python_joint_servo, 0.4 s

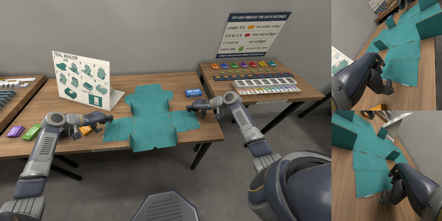R joints 61 44 -63 75 78 -70 -61, 536 -256 26, 10 15 -98, 57 80 18, 28, tips 16 17 107, 16 77 107, 6 43 75, -10 40 66, -21 39 60. L joints 61 43 -63 75 78 -70 -61, 534 257 27, 10 -14 -98, -57 80 -18, 28, tips 16 -17 107, 16 -77 107, 6 -43 75, -10 -40 66, -22 -39 59. Torso joints 565. Base. Head -9 50. Camera 109 -12 622, 63 -10 -77, -16 -99 0
right.servo_j([1.058, 0.762, -1.100, 1.301, 1.366, -1.220, -1.056])
right.gripper.move(0.028)
right.move_thumb(0.016, 0.017, 0.107)
right.move_index(0.016, 0.077, 0.107)
right.move_middle(0.006, 0.043, 0.075)
right.move_ring(-0.010, 0.040, 0.066)
right.move_little(-0.021, 0.039, 0.060)
left.servo_j([1.062, 0.758, -1.093, 1.307, 1.360, -1.229, -1.059])
left.gripper.move(0.028)
left.move_thumb(0.016, -0.017, 0.107)
left.move_index(0.016, -0.077, 0.107)
left.move_middle(0.006, -0.043, 0.075)
left.move_ring(-0.010, -0.040, 0.066)
left.move_little(-0.022, -0.039, 0.059)
torso.move(0.565)
base.move(0.000, 0.000, 0.000)
head.move(-0.161, 0.876)

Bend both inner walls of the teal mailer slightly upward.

right.servo_j([1.056, 0.723, -1.109, 1.246, 1.352, -1.198, -1.126])
right.move_thumb(0.016, 0.017, 0.106)
left.servo_j([1.074, 0.724, -1.128, 1.255, 1.367, -1.186, -1.133])
left.move_index(0.015, -0.077, 0.107)
left.move_middle(0.006, -0.043, 0.074)
left.move_ring(-0.010, -0.041, 0.066)
left.move_little(-0.021, -0.039, 0.059)
